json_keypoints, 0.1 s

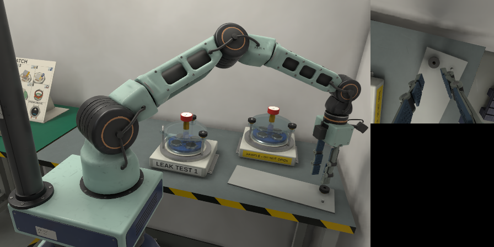R 389 -529 925, -1 1 -100, -89 -46 1, 42. Base. Camera -475 -323 1437, 87 25 -41, 29 -96 3
{"arm": {"points": [389.6, -529.1, 1045.3, 416.1, -514.3, 925.1, 361.0, -542.7, 925.4]}, "base": [0.0, 0.0, 0.000]}

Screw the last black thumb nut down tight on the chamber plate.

{"arm": {"points": [387.7, -549.2, 1034.3, 413.8, -532.6, 914.3, 361.3, -565.7, 914.3]}, "base": [-0.1, -0.1, 0.000]}
